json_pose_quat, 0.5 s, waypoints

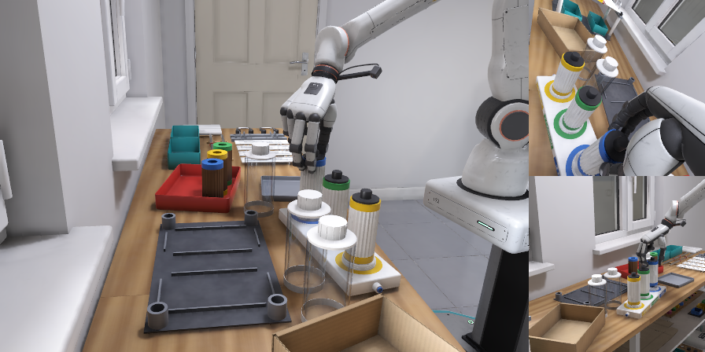R 526 -114 177, -1 1 -100, 80 59 0, 48, tips 21 31 176, 35 101 178, 8 100 178, -15 61 80, -31 59 72. Base. Camera 1004 760 484, -35 -87 -33, -93 37 3
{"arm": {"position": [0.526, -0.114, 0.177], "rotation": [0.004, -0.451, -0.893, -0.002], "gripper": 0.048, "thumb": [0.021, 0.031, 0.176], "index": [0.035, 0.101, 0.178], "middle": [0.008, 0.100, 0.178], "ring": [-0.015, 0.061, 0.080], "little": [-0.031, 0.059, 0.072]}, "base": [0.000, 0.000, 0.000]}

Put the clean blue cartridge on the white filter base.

{"arm": {"position": [0.526, -0.114, 0.160], "rotation": [0.000, -0.450, -0.893, -0.001], "gripper": 0.033, "thumb": [0.024, 0.062, 0.168], "index": [0.032, 0.083, 0.174], "middle": [0.008, 0.086, 0.173]}}
